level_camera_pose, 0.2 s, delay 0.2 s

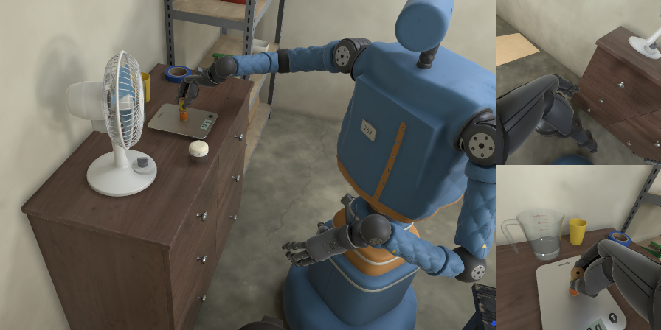R -173 812 1293, -40 88 -27, -54 1 84, 9, tips 17 31 124, 24 57 125, 6 57 124, -13 42 57. L 221 891 764, -24 65 72, 78 -32 54, 96, tips 17 13 122, 29 -106 123, 6 -107 125, -18 -107 121. Camera 1722, 5 64 77, 100 -7 0
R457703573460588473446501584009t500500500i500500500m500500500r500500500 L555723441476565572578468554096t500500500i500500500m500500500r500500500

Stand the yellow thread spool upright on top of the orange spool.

R457703573460588473445501584009t500499500i500501500m500501500r500499500
